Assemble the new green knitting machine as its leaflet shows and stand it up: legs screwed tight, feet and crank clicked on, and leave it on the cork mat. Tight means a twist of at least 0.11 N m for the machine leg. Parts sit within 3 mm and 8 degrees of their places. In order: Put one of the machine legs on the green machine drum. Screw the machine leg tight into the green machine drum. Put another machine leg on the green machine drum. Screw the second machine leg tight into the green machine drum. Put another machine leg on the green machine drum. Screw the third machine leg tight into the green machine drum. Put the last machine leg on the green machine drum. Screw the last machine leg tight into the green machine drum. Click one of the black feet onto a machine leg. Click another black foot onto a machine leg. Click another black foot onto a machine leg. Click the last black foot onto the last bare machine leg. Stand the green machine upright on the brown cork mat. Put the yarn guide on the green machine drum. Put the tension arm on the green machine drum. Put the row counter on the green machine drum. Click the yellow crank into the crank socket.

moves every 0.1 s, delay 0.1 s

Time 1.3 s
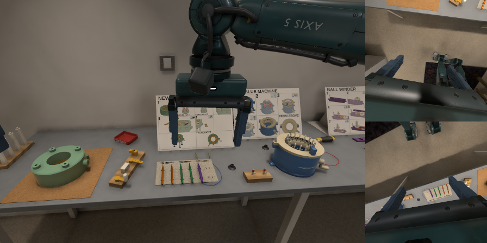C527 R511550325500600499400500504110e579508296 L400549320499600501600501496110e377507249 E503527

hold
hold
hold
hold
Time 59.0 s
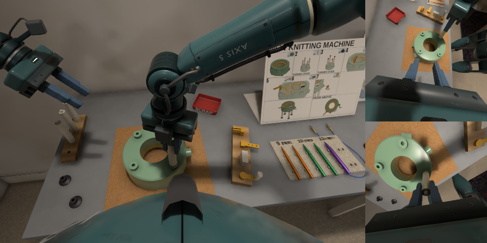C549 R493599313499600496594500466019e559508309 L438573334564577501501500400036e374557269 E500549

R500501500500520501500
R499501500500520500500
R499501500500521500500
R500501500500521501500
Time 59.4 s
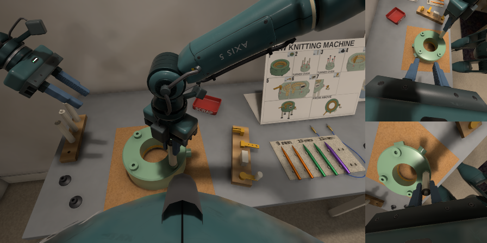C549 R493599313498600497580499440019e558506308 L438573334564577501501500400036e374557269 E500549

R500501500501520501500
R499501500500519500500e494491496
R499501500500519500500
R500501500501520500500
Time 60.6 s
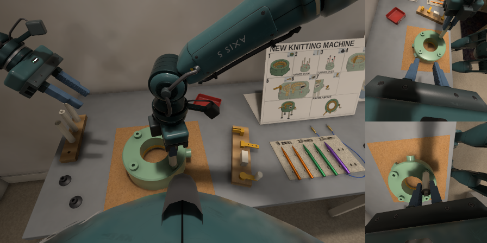C549 R493600313497600499527500404019e554499305 L438573334564577501501500400036e375557269 E500549

hold
hold
R500499500500491500500
R500498500500471500500
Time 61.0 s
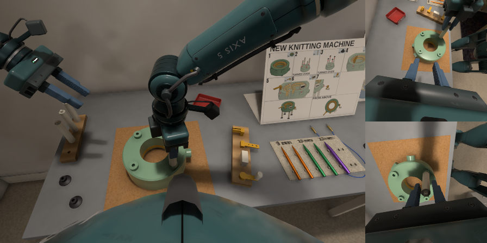C549 R493600313497600499529500404029e553499305 L438573334564577501501500400036e375557269 E500549

R500498500500453500500
R500499500500445500500
R500500500500445500500
R500500500500445500500
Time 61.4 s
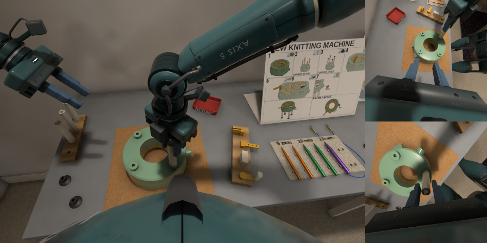C549 R493599313498600498582500443029e557504308 L438573334564577501501500400036e374557269 E500549

R500500500500445499500
R501500500500445499500
R501501500500445500500
R500500500500445500500
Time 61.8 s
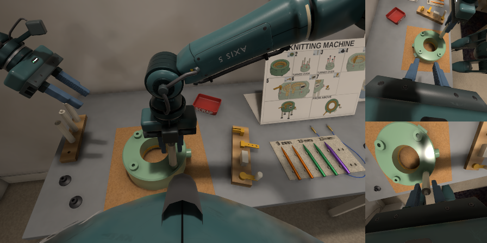C549 R493599313501600497598500521029e560511310 L438573334564577501501500400036e375557269 E500549

R500500500500445500500
R500500500500444500500e501506502
R501500500500445500500
R500500500501445500500
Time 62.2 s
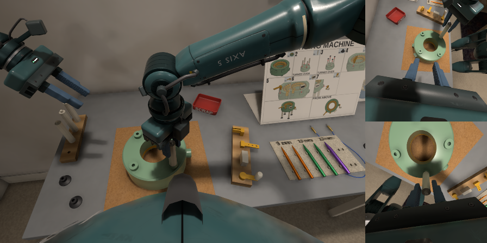C549 R493599313503600498552500585029e561515312 L438573334564577501501500400036e375557269 E500549

R500501501500453500500
R500500501500473500500
hold
hold
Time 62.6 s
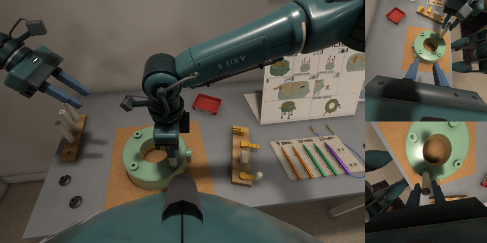C549 R493599313503600500501500600029e561518312 L438573334564577501501500400036e375557269 E500549

hold
R500500500500500500482
hold
hold
hold
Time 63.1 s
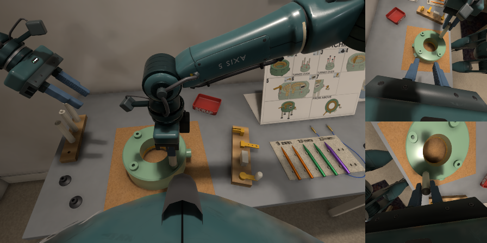C549 R493599313503600500501500600020e561517312 L438573334564577501501500400036e375557269 E500549

R500501500500503500500
R500501500500511500500
R500501500500518500500
R500501500500520500500
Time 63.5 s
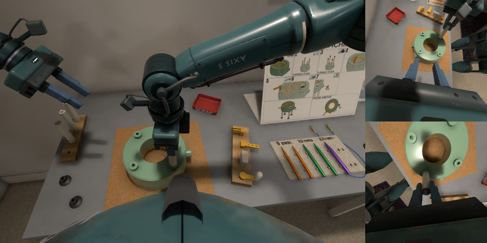C549 R493599313503600500508500600019e561517312 L438573334564577501501500400036e375557269 E500549

R500502500500520500500
R500502500500521500500
R500502500500521500500e497494498
R500502500500520500500
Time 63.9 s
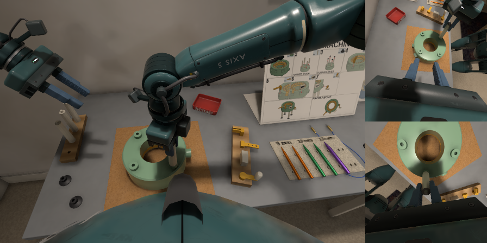C549 R493599313503600499537500593019e561517312 L438573334564577501501500400036e375557269 E500549

R500502500500521500500
R500502500500521500500
R500502500500518500500
R500502500500513500500
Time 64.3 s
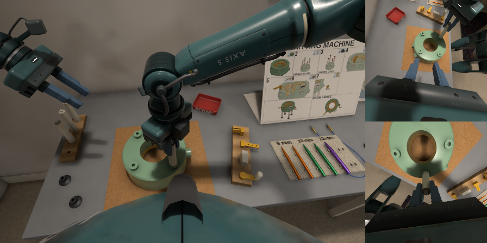C549 R493599313503600498563500578019e560514312 L438573334564577501501500400036e374557269 E500549

R500500500500500500500
hold
hold
hold
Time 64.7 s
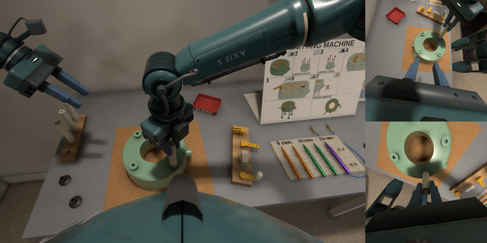C549 R493599313503600498568500574019e560514311 L438573334564577501501500400036e375557269 E500549

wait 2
R500502500
R500503500500501500500
R500503500500506500500
R500503500500512500500
R500503500500516500500
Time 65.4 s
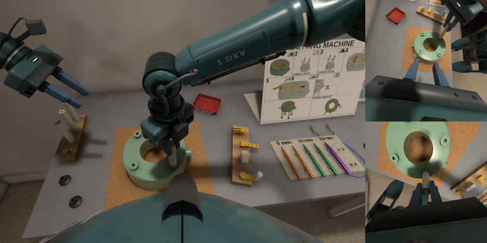C549 R493599313503600498571500570019e560514312 L438573334564577501501500400036e374557269 E500549

R500503500500516500500
R500503500500511500500
hold
hold
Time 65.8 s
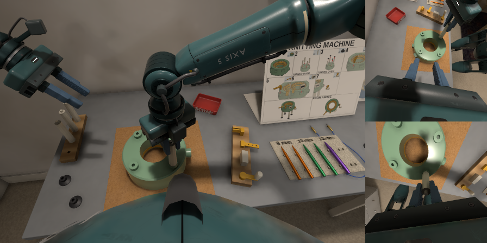C549 R493599313502600497582500557019e560513311 L438573334564577501501500400036e374557269 E500549

R500500500500500500500
hold
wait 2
R500500500500500500519 L486510504509512507503
L471521509517524514504
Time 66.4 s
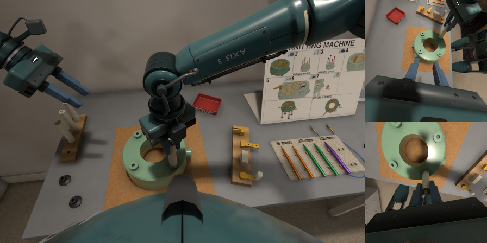C549 R493599313502600497582500557019e560513311 L437573334563577501499501400036e374557269 E500549

L465525511519530517500
L465524510517531517500
L464525510516532517500
L464524510514533517503
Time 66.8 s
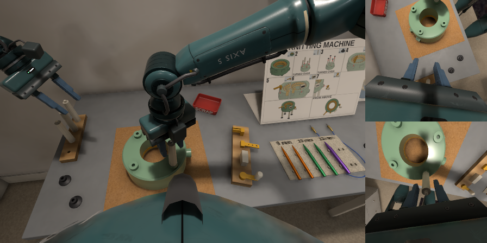C549 R493599313502600497582500557038e560513311 L423584338542591500455521413040e376557271 E500549

L465524510511534517500
R500498500 L465523511509535518500
R500488500 L465524511507535517500
R500476500500501500500 L465524510505534516500
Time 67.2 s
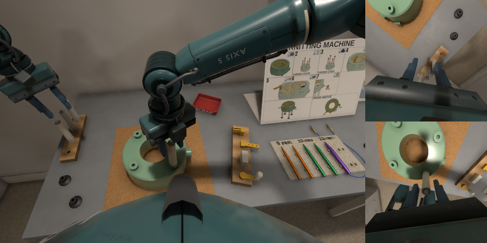C549 R493598312502600497582500557038e560513311 L408594343517599500415514450043e377557273 E500549

R500468500 L473526507503526513500
R500465500 L484526504502516508503
R500461500 L494518502501508504500
R500461499
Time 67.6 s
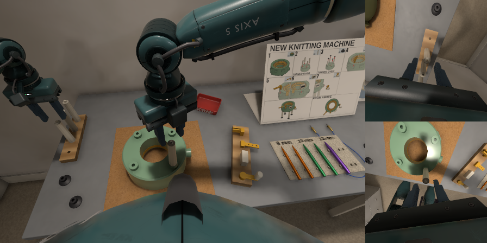C549 R493585313502600497583500556038e563507309 L398604345501600500402501481046e377558274 E500549

R500474499
L500500500
hold
hold
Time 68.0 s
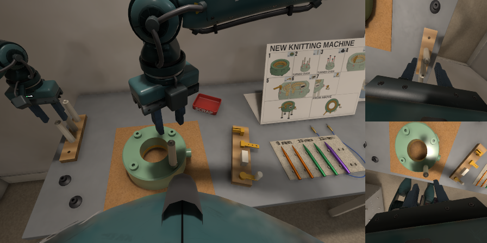C549 R493576312502600497583500556038e564503307 L398605346500600501402500482046e378558273 E500549

hold
hold
L500512499500499500493
L500524498
L500529498
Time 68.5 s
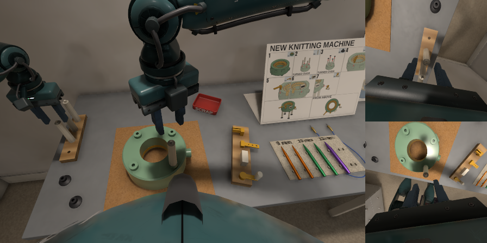C549 R493576313502600497583500556038e564503307 L398608345500600500402500481040e377559273 E500549

L500525500
L501514500
hold
L500500500500500500500
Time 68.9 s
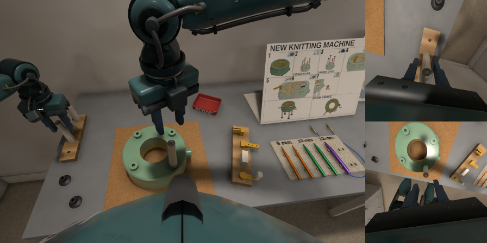C549 R493576313502600497583500556038e564503307 L398617345500600500402500481039e378562273 E500549

L499500500500500500475
hold
hold
hold
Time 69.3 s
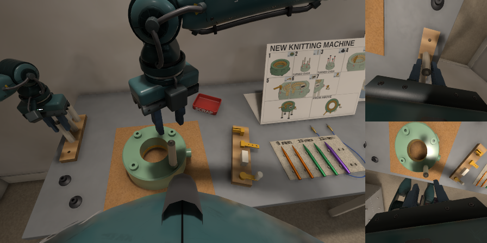C549 R493576313502600497583500556038e564503307 L398617345500600500402500481021e378562272 E500549

hold
hold
L500499500500500500492
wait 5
R510481499 L504485500500499500500
R519461497 L511471500500496500500
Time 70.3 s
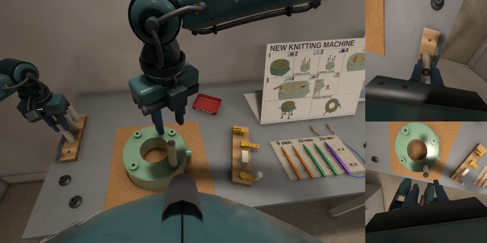C549 R493575312502600497583500556038e564503307 L398616345500600500402500481020e378562272 E500549

R525451496 L526468499500489500500
R525453496e525481482 L540475498499483500500
R523454497e522482482 L547479498499480501500
R523453497e521485482 L550478498500480501500
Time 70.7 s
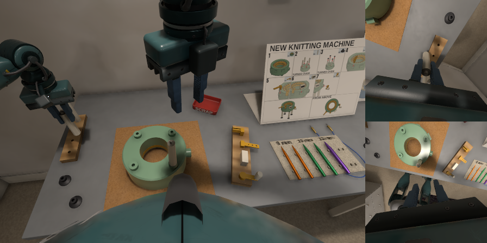C549 R503556311502600498583500556038e575496300 L410604345500600500407500463020e379560276 E500549

R524453496e519487482 L551478497500479500500e515498522
R522457496 L550479497500479500500e514488523
R513473498 L549481498500480500500e515480525
L550484498500479500500e518482525
